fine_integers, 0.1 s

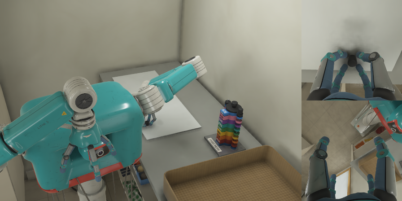R 345 -78 1313, 0 0 -100, 0 100 0, 126, tips 0 -73 123, 72 0 123, 0 72 123, -72 0 123. L -254 410 884, 0 1 -100, 78 62 0, 34, tips 0 24 124, 24 0 124, 0 -24 123, -24 0 123. Base. Camera 1001 -237 1925, -74 40 -54, 47 88 0
34529,-7830,131296,-9,-31404,-8,12610,0,-7256,12321,7239,0,12327,0,7239,12327,-7238,0,12328,-25373,41030,88424,-13609,-28244,-67,3432,0,2375,12362,2358,0,12362,0,-2397,12328,-2392,0,12316,0,0,0

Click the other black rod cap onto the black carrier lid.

34508,-7829,131300,-9,-31402,-7,12610,0,-7253,12323,7235,0,12329,0,7235,12329,-7235,0,12329,-25354,41010,88467,-13610,-28246,-67,2387,0,1775,12362,1837,0,12357,0,-1960,12326,-1954,0,12314,0,0,5
